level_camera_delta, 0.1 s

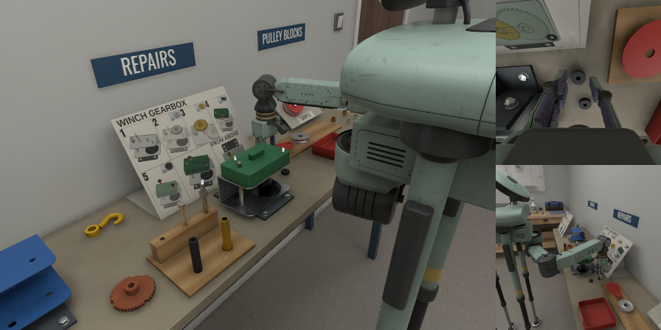R 39 493 969, 0 100 0, 72 0 70, 39. Base. Camera 536, -3 47 88, 100 5 0

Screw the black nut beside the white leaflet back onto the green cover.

R500515500
